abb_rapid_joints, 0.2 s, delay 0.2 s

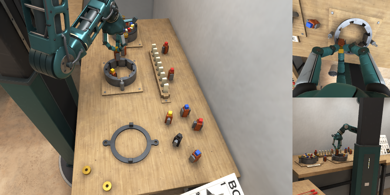R joints -74 -25 131 7 -65 167, 133 219 143, 3 3 -100, -8 -100 -3, 11, tips 0 -14 152, 12 7 151, -11 6 150. Torso joints 844. Base. Camera 316 -465 665, -3 62 -78, 99 11 5
MoveAbsJ [-73.8,-25.2,130.8,7.4,-64.5,167.2], vmax, fine, tool0;
g_MoveTo 10.5;
Set_thumb [0.0,-14.2,151.6];
Set_index [12.1,7.0,151.4];
Set_middle [-10.9,6.3,150.4];
Set_torso [843.7];
Set_base [0.0,0.0,0.0];

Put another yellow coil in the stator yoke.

MoveAbsJ [-74.2,-25.9,126.8,7.2,-59.6,166.9], vmax, fine, tool0;
g_MoveTo 0.0;
Set_thumb [1.0,6.8,139.6];
Set_index [-11.0,-11.0,133.4];
Set_middle [8.1,-5.7,137.3];
